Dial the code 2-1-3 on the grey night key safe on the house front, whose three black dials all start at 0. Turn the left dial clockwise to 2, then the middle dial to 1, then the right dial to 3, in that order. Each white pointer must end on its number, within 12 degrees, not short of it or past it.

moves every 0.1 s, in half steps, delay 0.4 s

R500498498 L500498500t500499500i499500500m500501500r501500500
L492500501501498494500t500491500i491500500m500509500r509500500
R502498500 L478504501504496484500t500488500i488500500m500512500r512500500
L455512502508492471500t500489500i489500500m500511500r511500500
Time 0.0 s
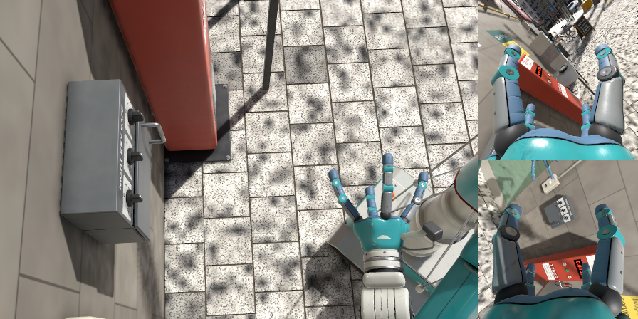C572 R623689395417529452446479581126t500427623i572500623m500572623r428500623e682720473 L559713309504507600600496496126t500573623i573500623m500427623r427500623e583774237

L433518505512486457500t500492500i489500500m500511500r511500500
L414526507513482447500t500494500i489500500m500511500r511500500
L402534508514482441500t500495500i489500500m500511500r511500500
L396540507514480437500t500495500i489500500m500511500r511500500e503494494
L396544507512478437500t500494500i489500500m500511500r511500500e499488492
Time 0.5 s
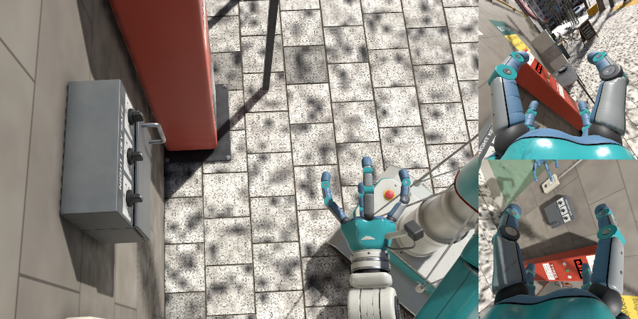C572 R623689395417529452446479581126t500427623i572500623m500572623r428500623e682720473 L550715310499502600597476501105t500559623i559500623m500441623r441500623e585775237

L398548507512476439500t500492500i489500500m500511500r511500500e495486493
L401548505514474441500t500491500i488500500m500512500r512500500e493486495
L401550503517470444500t500491500i488500500m500512500r512500500e493486495
L403550504519468444500t500492500i488500500m500512500r512500500
L409550502523464446500t500489500i494500500m500506500r506500500
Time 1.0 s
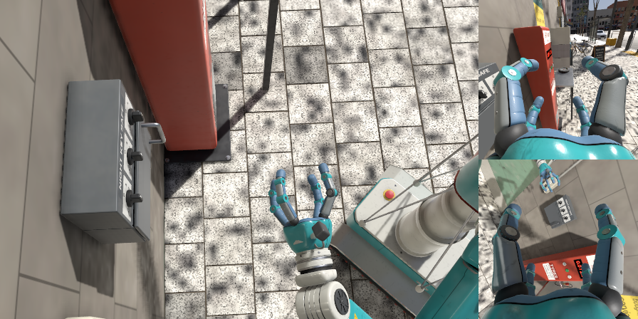C572 R623689395417529452446479581126t500427623i572500623m500572623r428500623e682720473 L521726313479495598567426511080t500550624i543500624m500457624r457500624e584773236

L415546501524460451500t500488500i494500500m500506500r506500500
L425540500528458455500t500487500
L437530500529460463500t500495498i490500497m500510497r510500497
L452522500528462469500t500488495i479500492m500521492r521500492
L460518499528466473500t500498500i501500500m500499500r499500500e457330486
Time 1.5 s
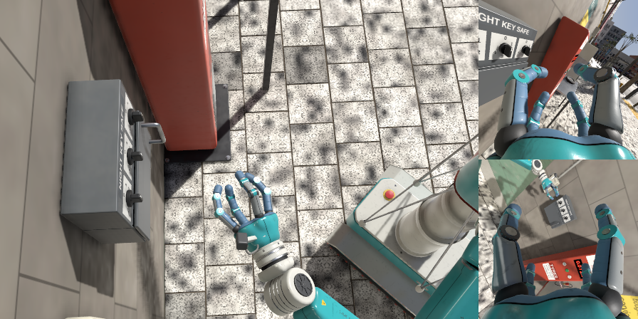C572 R623689395417529452446479581126t500427623i572500623m500572623r428500623e682720473 L494740313448495585518402506051t500535624i530500624m500470624r470500624e581768234

L462516501531462476500i506500502m500494502r494500502e447366519
L456514498538454475500e447414538
L456512496540448475500
R500496498 L462506497541446479500
L470506500541448481500
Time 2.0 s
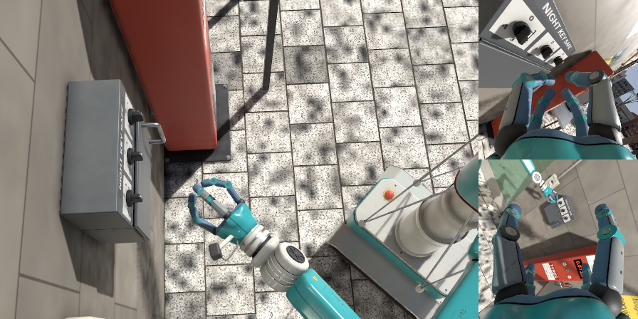C572 R623689395417529452446479581126t500427623i572500623m500572623r428500623e682720473 L480747314421494561491402480033t500525622i521500622m500479622r479500622e572735231

L475504505538452485500
L481500506532460488500
L487496504523468493500
L494494501517476496500
L498496500510486497500
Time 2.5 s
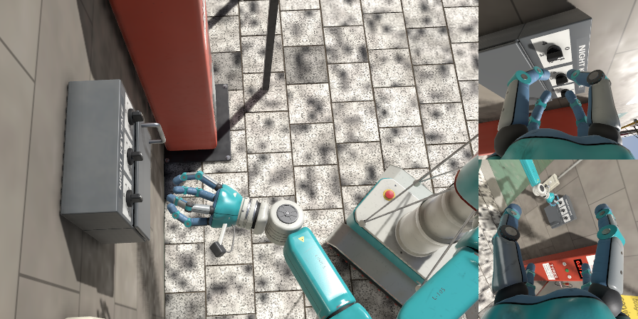C572 R623689395417529452446479581126t500427623i572500623m500572623r428500623e682720473 L469750312401496516493420441039t500527623i526500623m500474623r474500623e560741243

L498496498506494499500
hold
hold
L498496500
hold
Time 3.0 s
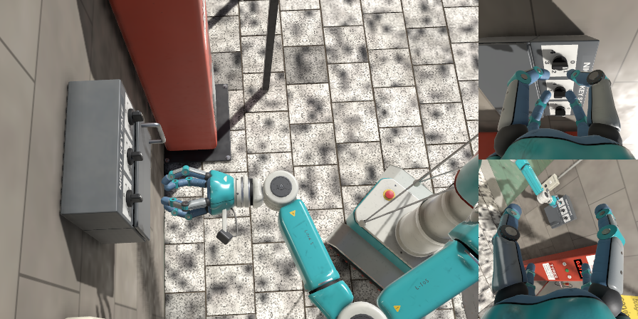C572 R623689395417529452446479581126t500427623i572500623m500572623r428500623e682720473 L467750312400500497502429430039t500527623i526500623m500474623r474500623e556750251

hold
hold
hold
hold
L502496496
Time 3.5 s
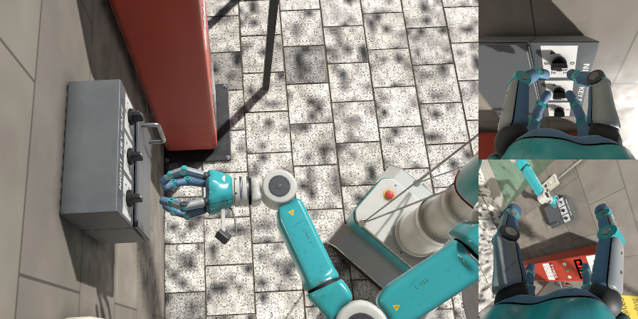C572 R623689395417529452446479581126t500427623i572500623m500572623r428500623e682720473 L467750312400500497502429429039t500527623i526500623m500474623r474500623e556750251

hold
hold
L498496498500498500500t500499500i499500500m500501500r501500500
L487494494t500495500i495500500m500505500r505500500
L473494490t500495500
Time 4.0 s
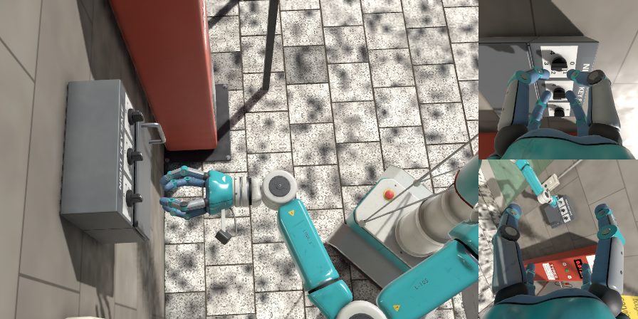C572 R623689395417529452446479581126t500427623i572500623m500572623r428500623e682720473 L467750312400500497502429429039t500527623i526500623m500474623r474500623e556750251

L461494489t500495500i495500500m500505500r505500500
L457496492t500495500i495500500m500505500r505500500
L462496495t500495500i495500500m500505500r505500500
L472496498t500495500i495500500m500505500r505500500
L484498498t500495500i495500500m500505500r505500500
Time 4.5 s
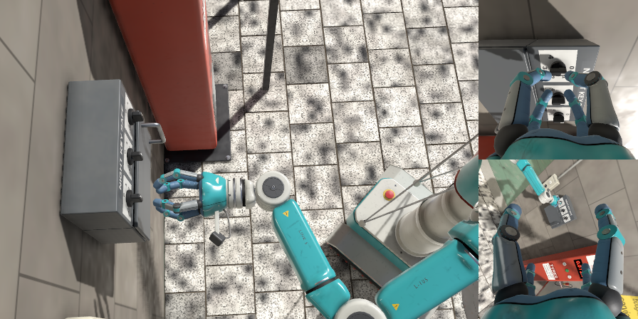C572 R623689395417529452446479581126t500427623i572500623m500572623r428500623e682720473 L461749310400500496503429429030t500522623i522500623m500478623r478500623e555750253

L492498499t500495500i495500500m500505500r505500500
Lt500495500i495500500m500505500r505500500
Lt500500499i495500500m500500499r500500499
Lt500489493i485500491m500516491r516500491
L500496498494498499500t500479486i471500479m500530479r530500479
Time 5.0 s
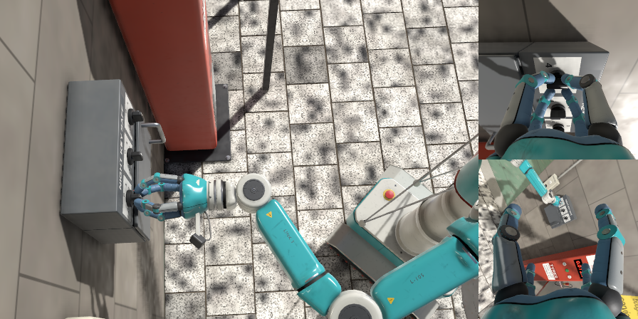C572 R623689395417529452446479581126t500427623i572500623m500572623r428500623e682720473 L454749310400500496503429429017t500515624i515500623m500484624r484500623e553751256

L500496498474500499500t500472479i464500466m500538467r538500467
L502496498450500500500t500474481i465500469m500536469r536500469
L502496498422500498500
L502496498400500497500
L502496498392500496500
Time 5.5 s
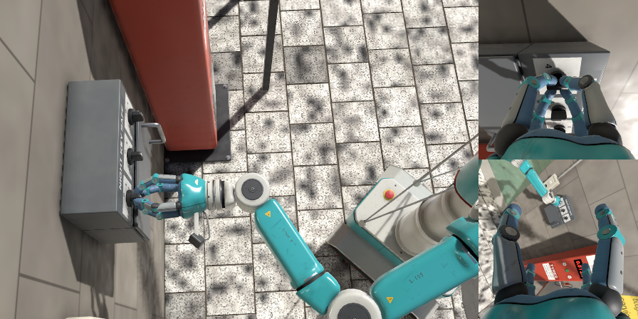C572 R623689395417529452446479581126t500427623i572500623m500572623r428500623e682720473 L454749310400500495503424435011t500512622i512500622m500487622r487500622e552749256

L502496498392500496500
L502496498391500498500
L502496496389502498500
L502496496390502496500
L502496496394500496500
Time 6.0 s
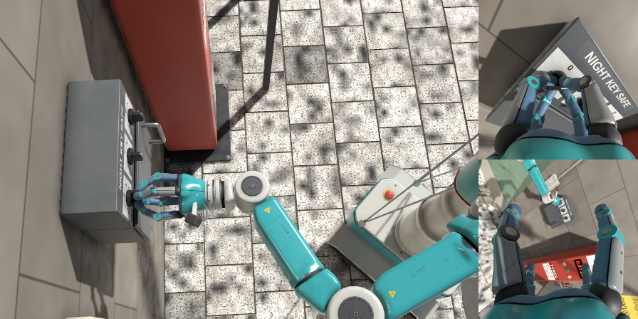C572 R623689395417529452446479581126t500427623i572500623m500572623r428500623e682720473 L454749310400500495499402518011t500511622i512500622m500487622r487500622e551738256

L502496496409500498500
L502494496432502499500
L502494496464502499500
L502494496488500500500
hold
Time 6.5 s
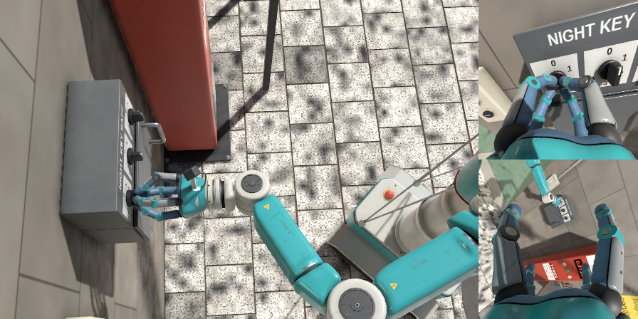C572 R623689395417529452446479581126t500427623i572500623m500572623r428500623e682720473 L454749310400500495496459591011t500511622i512500622m500487622r487500622e550731257

hold
L506494497t500480487i472500478m500529478r529500478
L510494497t500493496i489500494m500511494r511500494
L525494497t500501500i501500500m500499500r499500500
L539494497506502501500t500502500i502500500m500498500r498500500
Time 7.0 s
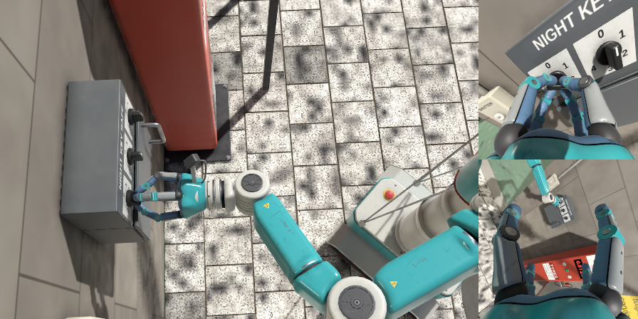C572 R623689395417529452446479581126t500427623i572500623m500572623r428500623e682720473 L454749310400500495495475597011t500511622i512500622m500487622r487500622e549730257

L548494502522502501500t500502500i503500500m500497500r497500500
L541494507544500504500t500505500i506500500m500495500r495500500
L520500515570500503500t500508500i509500500m500493500r492500500
L505502521588500503500t500507500m500494500
L505500525596500502500t500505501m500495501r495500501
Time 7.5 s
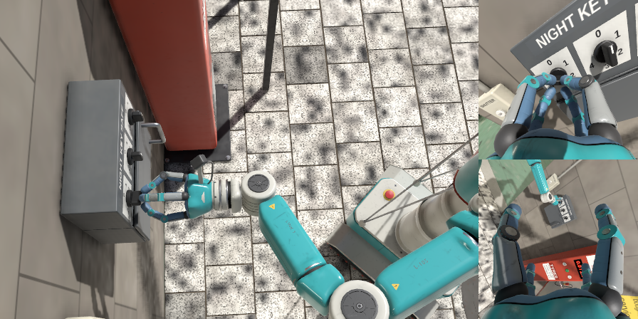C572 R623689395417529452446479581126t500427623i572500623m500572623r428500623e682720473 L460749310400500496496469595015t500514622i514500623m500485622r485500622e551728254

L507496525598500505500
L507494527598500505500i502500501
L502496529598500503500
L502498529598500503500
L502498529598498505500
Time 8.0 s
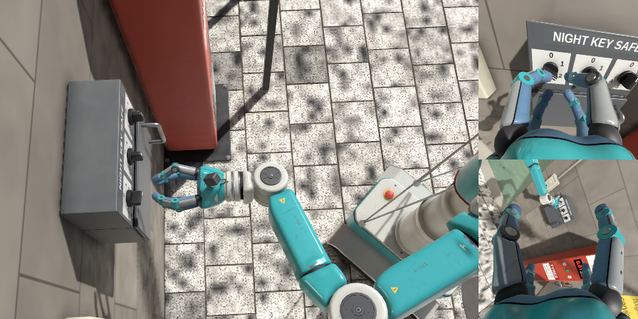C572 R623689395417529452446479581126t500427623i572500623m500572623r428500623e682720473 L463749316400500496498411545032t500522623i522500623m500478623r478500623e550735256

L502498529598498505500
L503496527598500505500
L501496524596500504500
L499496522596500504500
L500496518598500505500
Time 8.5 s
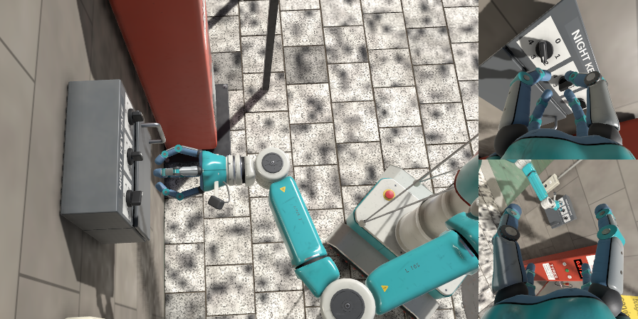C572 R623689395417529452446479581126t500427623i572500623m500572623r428500623e682720473 L463749323400500495502410456032t500523623i523500623m500477623r477500623e549750262

L500496516598500505500
L498496514598500505500
L499496510596500504500
L497496508596500504500
L497496506594500504500e519546543
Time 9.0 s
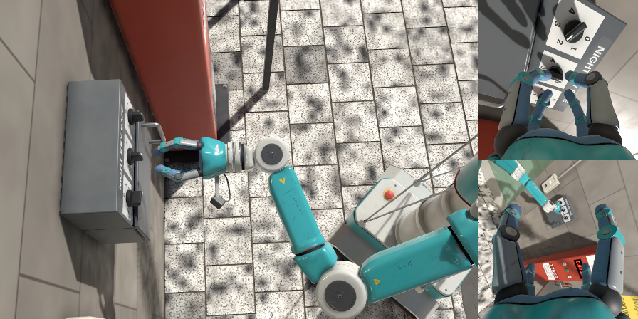C572 R623689395417529452446479581126t500427623i572500623m500572623r428500623e682720473 L463749329400500495505480402032t500523623i524500623m500477623r477500623e552766271

L498496502578500502500
L496496499556500503500
L486496500530500502500
L480498499
L486496498
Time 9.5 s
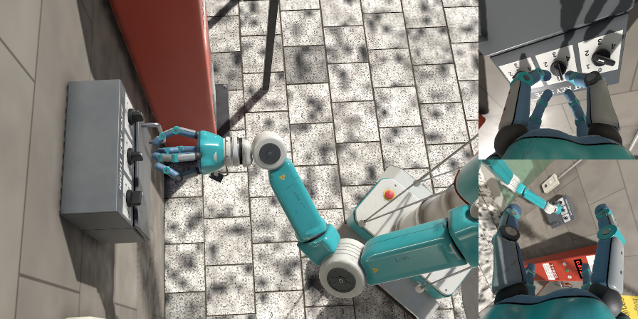C572 R623689395417529452446479581126t500427623i572500623m500572623r428500623e682720473 L462749331400501495504561421032t500523623i524500623m500477623r477500623e556779283

L496498498
hold
hold
L490502497t500494500i494500500m500506500r506500500
L480506495500498502500
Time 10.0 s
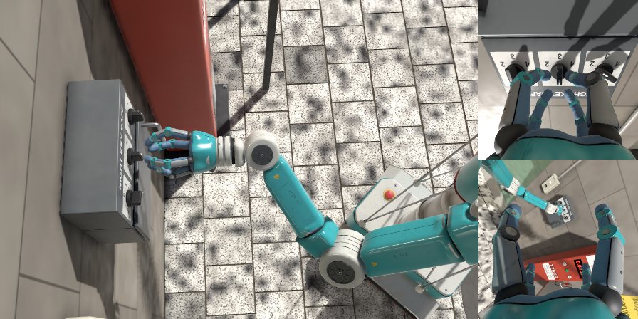C572 R623689395417529452446479581126t500427623i572500623m500572623r428500623e682720473 L458749331400501496504571429032t500523623i524500623m500477623r477500623e556780286

L478502495t500494500i494500500r506500500
L482498498t500494500i494500500m500506500r506500500
L490496497t500494500i494500500m500506500r506500500
L496496498t500494500i494500500m500506500r506500500
L498498498t500500499i499500499m500501499
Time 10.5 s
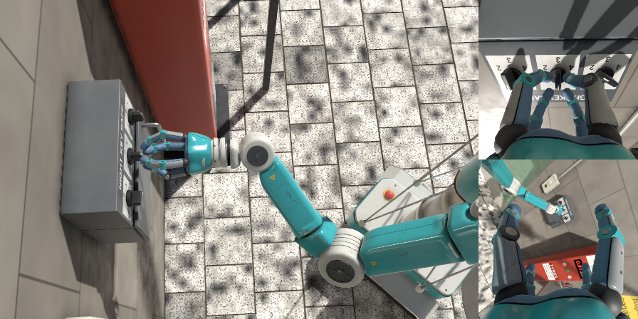C572 R623689395417529452446479581126t500427623i572500623m500572623r428500623e682720473 L455750330400500495504571429022t500517623i519500624m500482624r482500624e556779287

L498498498496500499500t500488493i482500490m500517490r517500490
L498498498480500499500t500478485i469500477m500531477r530500477
L500498498460500499500t500472479i461500466m500538467r537500466
L500498498436500496500
L502498498418500495500
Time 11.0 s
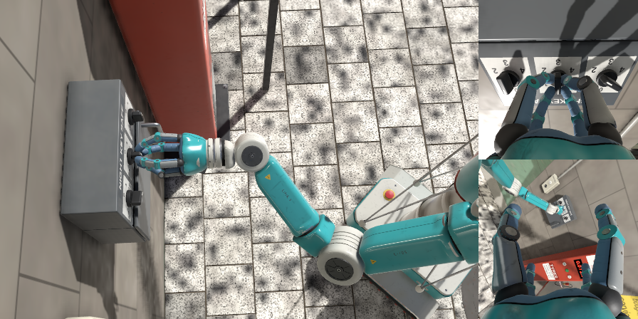C572 R623689395417529452446479581126t500427623i572500623m500572623r428500623e682720473 L453750330400500495504569427012t500512623i514500623m500486623r488500623e555778287

L502498498408500496500t500475481
L500500498410498496500i463500467
L500500498426498496500
L501500496448500497500
L501500496472500498500
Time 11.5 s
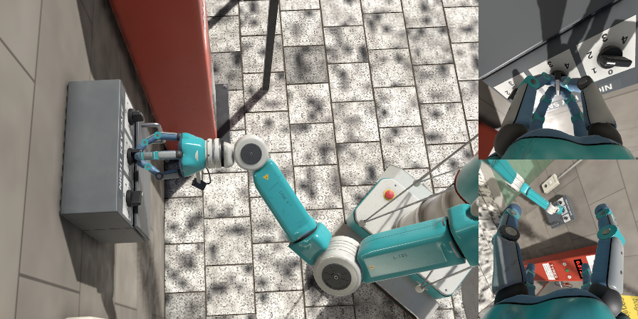C572 R623689395417529452446479581126t500427623i572500623m500572623r428500623e682720473 L453750330400500495505515401010t500511622i513500623m500487622r488500623e551770280

hold
hold
L504500497t500480486i470500477m500530478r530500477
L508500497t500493496i488500494m500511494r511500494
L523500497t500501500i501500500m500499500r499500500
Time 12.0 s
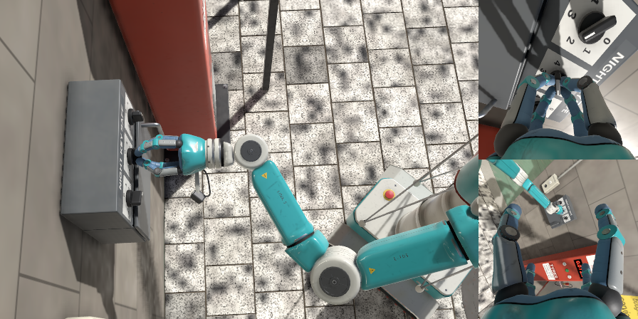C572 R623689395417529452446479581126t500427623i572500623m500572623r428500623e682720473 L453750330400500495505473404010t500511622i513500623m500487622r488500623e549764276

L538500501504500499500t500502500i502500500m500498500r498500500
L546498518520500501500t500502500i503500500m500497500r497500500
L539494539542500503500t500505500i505500500m500495500r495500499
L522494561566500504500t500509500i508500500m500492500r491500500
L511496574584500505500t500508500e509544586
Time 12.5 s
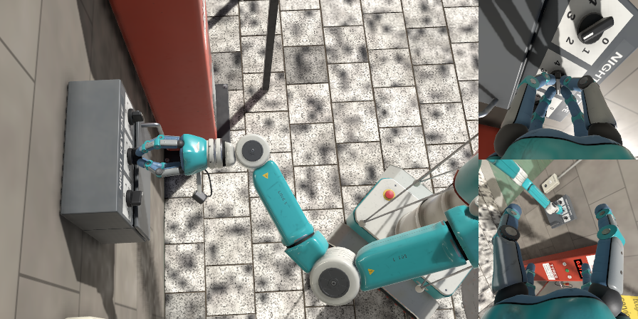C572 R622689395417530452446479581126t500427623i572500623m500572623r428500623e682720473 L456750330400500495505474404013t500513623i514500623m500486623r486500624e549765275

L505496569592500504500e513538590
L503492557592500506500e516532583
L497494538574500504500t500501501m500498501
L489498523552500503500
L479498509528500502500
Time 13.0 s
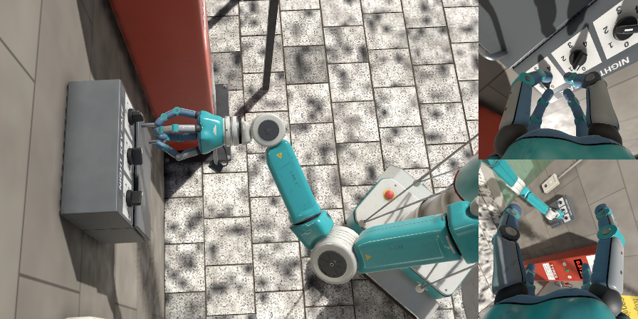C572 R623689395417529452446479581126t500427623i572500623m500572623r428500623e682720473 L462750347400500495505543410031t500522623i522500623m500478623r478500623e552775292

L476496501510500501500
L484496496
hold
hold
hold
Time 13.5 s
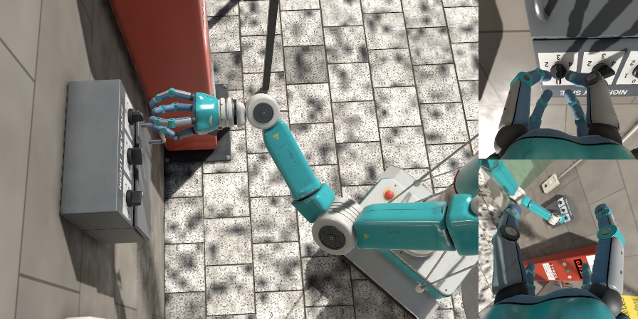C572 R623689395417529452446479581126t500427623i572500623m500572623r428500623e682720473 L457750352400500494504571429033t500523623i523500623m500477623r477500623e553777303

L492498499t500495500i496500500m500505500r505500500
L482498498t500494500m500506500
L480496495t500494500i495500500m500506500r505500500
L482498496t500494500i495500500m500506500r506500500
L488498498t500494500i495500500m500506500r506500500
L494496499t500494500i495500500m500506500r506500500
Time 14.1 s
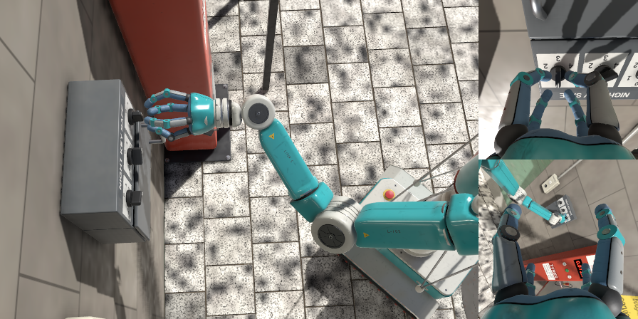C572 R623689395417529452446479581126t500427623i572500623m500572623r428500623e682720473 L455750352400500494504571429029t500521624i521500623m500478624r479500623e553776304

Lt500498499i497500500m500501499r506500499
L500496498496500499500t500493496i492500496m500510495r509500495
L500496498478500499500t500482489i477500485m500525484r523500485
L500498498456500498500t500474481i465500472m500536471r534500472
L502498498428500497500
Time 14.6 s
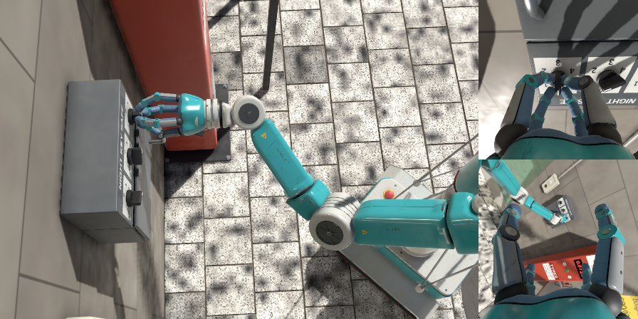C572 R623689395417529452446479581126t500427623i572500623m500572623r428500623e682720473 L452750351400500494504571429015t500513624i516500624m500485624r486500624e552774305

L502498498406500494500t500477484i468500475m500533474r532500474
L502498498396500495500t500482488i473500481m500528480r527500481
L502498498396500495500
L502500498396500495500
L502500498394500494500
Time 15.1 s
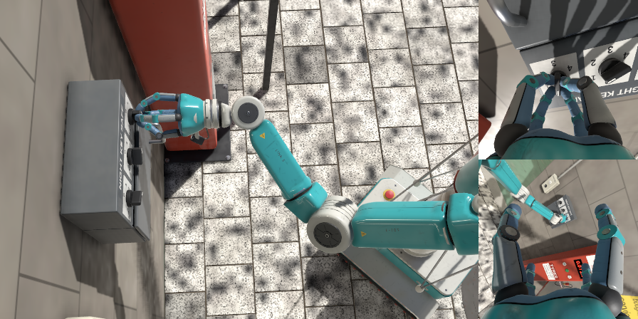C572 R623689395417529452446479581126t500427623i572500623m500572623r428500623e682720473 L451750351400500495505536407010t500510622i514500622m500487623r488500622e549770300

L502500498394498494500t500480487i471500479m500530478r529500479
L502500496396498497500t500478484i468500475m500533474r532500474
L502500496396500495500t500475482i465500471m500535470r534500470
L502500496396500495500t500474480i464500469m500536468r536500468
L502500496394500494500
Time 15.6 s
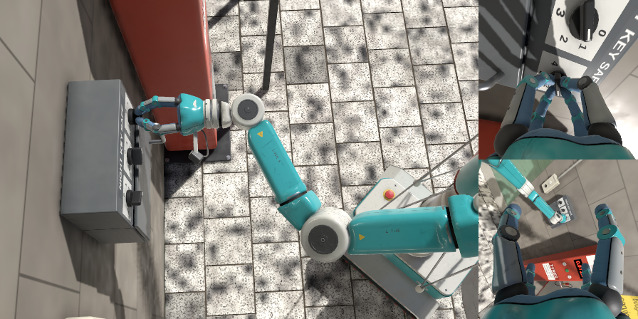C572 R623689395417529452446479581126t500427623i572500623m500572623r428500623e682720473 L452750351400501495504443418010t500511622i514500622m500487623r488500623e544759295

L502500496394500496500
L503500494396500497500
L503500494400498495500
L501500494416498495500
L501500494438500498500
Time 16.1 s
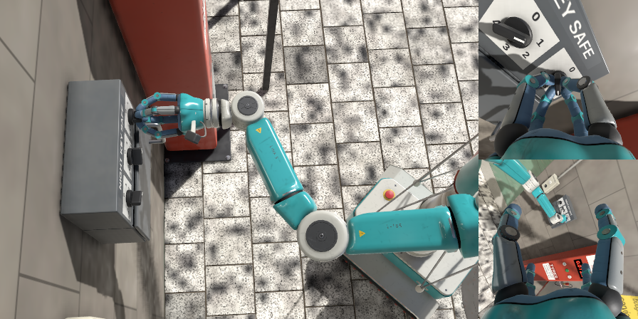C572 R623689395417529452446479581126t500427623i572500623m500572623r428500623e682720473 L452750352400501494499400502010t500510622i514500622m500487623r488500622e541749292

L501500494468500500500
hold
L501500494500500500500
hold
L503500494t500480486i471500478m500530478r529500478
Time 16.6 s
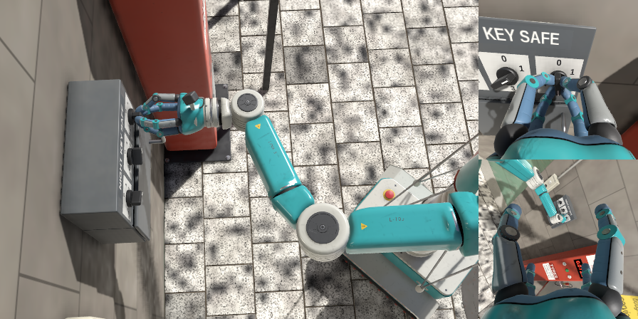C572 R623689395417529452446479581126t500427623i572500623m500572623r428500623e682720473 L452750352400500494496428570010t500510622i514500622m500487623r488500622e539743292

L505500495t500493496i489500494m500511494r511500494
L509500493t500501500i501500500m500499500r499500500
L523500495t500502500i502500500m500498500r498500500
L541498497t500502500i503500500m500497500r497500500
L565496498t500502499i504500500m500496500r497500499e501494480
L578494502t500512500i512500500m500488500r489500500
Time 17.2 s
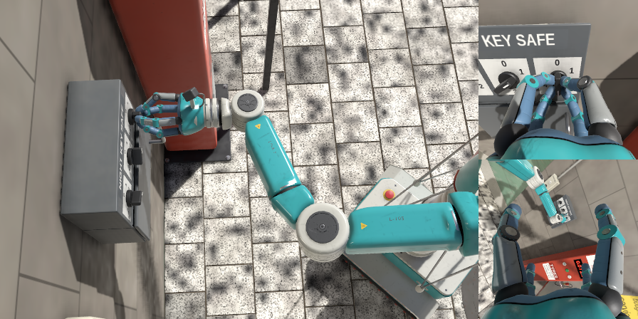C572 R623689395417529452446479581126t500427623i572500623m500572623r428500623e682720473 L452750352400500494496430571012t500512623i514500623m500487623r487500623e539742292

L584496505t500520500i520500500m500481500r481500500
L582498505t500526500i526500500m500475500r474500500
L568496503t500528500i529500500m500472500r471500500
L548494500t500528500i530500500m500471500r470500500
L524496499t500528500i530500500m500470500r471500500
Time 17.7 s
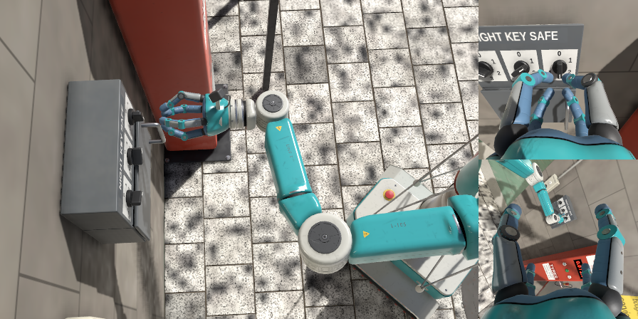C572 R623689395417529452446479581126t500427623i572500623m500572623r428500623e682720473 L468750352400500494496430571035t500524623i525500623m500476623r477500623e540742286

Lt500522500i522500500m500475500r476500500
L500498500r485500499
Lt500507499m500494499
Lt500502500i501500500
hold
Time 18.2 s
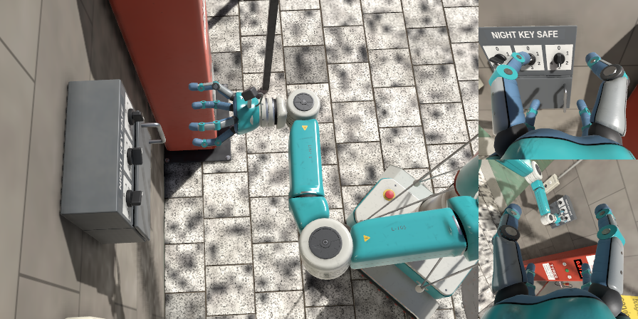C572 R623689395417529452446479581126t500427623i572500623m500572623r428500623e682720473 L479750353400500494496430571120t500567624i568500624m500434624r434500624e540742285

hold
hold
hold
hold
hold
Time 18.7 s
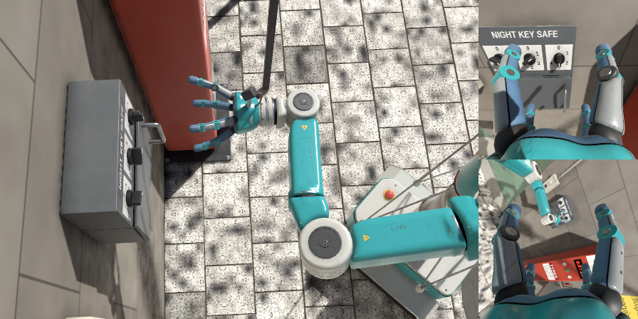C572 R623689395417529452446479581126t500427623i572500623m500572623r428500623e682720473 L479750353400500494496430571126t500573623i573500623m500428623r428500623e540742285

hold
hold
hold
hold
hold
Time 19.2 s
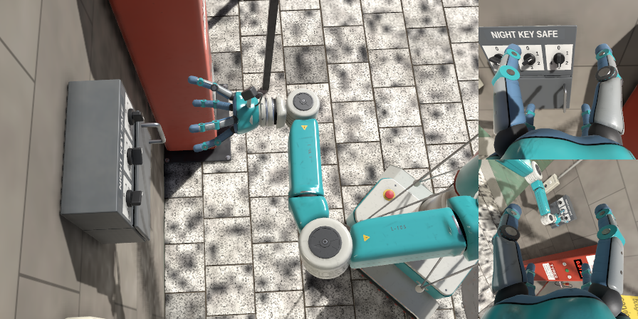C572 R623689395417529452446479581126t500427623i572500623m500572623r428500623e682720473 L479750353400500494496429571126t500573623i573500623m500428623r428500623e540742285

done
